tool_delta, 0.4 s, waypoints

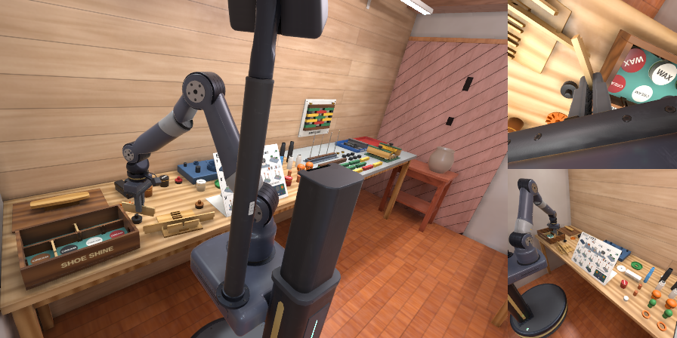R -356 558 823, -1 100 1, -15 0 -99, 5. Base. Camera 688, 5 39 92, 99 -12 0

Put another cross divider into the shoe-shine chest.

R420595505500500552495 B500500500
